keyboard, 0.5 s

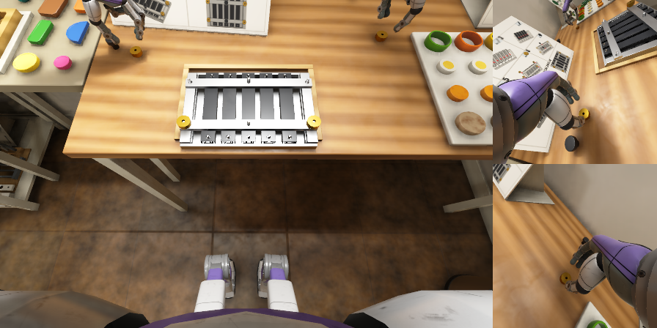R 351 376 522, 0 100 0, -38 0 93, 37, tips 14 21 124, 24 72 125, 7 73 126, -10 40 66. L -279 374 466, 0 100 0, -92 0 -39, 36, tips 16 -21 124, 24 -72 125, 7 -72 125, -10 -40 66. Base. Head 0 69. Camera 434, 0 93 36, 100 0 0

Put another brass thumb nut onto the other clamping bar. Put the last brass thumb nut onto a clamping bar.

R> f9 w1 index 0 1 0 L> f10 w1 x1
